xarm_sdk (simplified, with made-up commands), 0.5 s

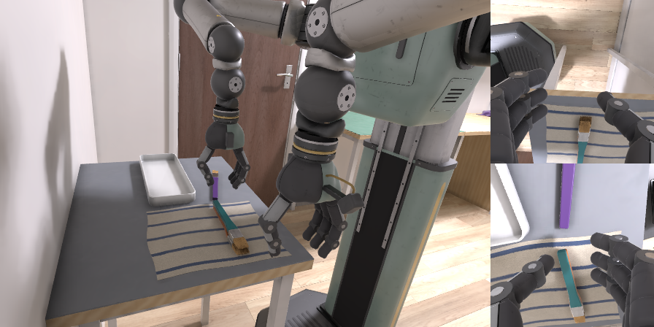R 377 -170 72, -1 1 -100, -96 28 1, 40, tips 0 -30 145, 23 28 146, 0 29 147, -23 28 147. L 413 141 102, 0 0 -100, 98 -19 0, 56, tips 0 38 145, 23 -36 147, 0 -36 147, -23 -36 147. Base. Camera 712 416 380, -52 -77 -36, -84 53 9
right.set_servo_cartesian([376.9, -170.4, 71.8, 179.5, 0.5, -106.0])
right.set_gripper_position(272)
right.move_thumb(0.0, -29.6, 144.8)
right.move_index(23.0, 28.5, 146.3)
right.move_middle(0.0, 28.5, 146.8)
right.move_ring(-23.0, 28.3, 146.6)
left.set_servo_cartesian([413.0, 141.3, 102.1, -179.9, 0.2, 79.1])
left.set_gripper_position(376)
left.move_thumb(0.0, 37.6, 145.0)
left.move_index(23.0, -35.9, 146.7)
left.move_middle(0.0, -35.9, 146.7)
left.move_ring(-23.0, -35.9, 146.7)
base.move(0.0, 0.0, 0.0)

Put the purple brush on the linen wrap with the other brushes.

right.set_servo_cartesian([346.0, -264.4, 61.7, 179.1, 0.3, -113.6])
right.set_gripper_position(285)
right.move_thumb(0.0, -30.3, 144.7)
right.move_index(23.0, 29.3, 146.1)
right.move_middle(0.0, 29.1, 146.7)
right.move_ring(-23.0, 28.9, 146.5)
left.set_servo_cartesian([413.0, 141.2, 102.3, -179.9, 0.2, 79.1])
left.set_gripper_position(377)
left.move_thumb(0.0, 37.5, 145.1)
left.move_index(23.0, -36.2, 146.7)
left.move_middle(0.0, -36.2, 146.7)
left.move_ring(-23.0, -36.2, 146.7)
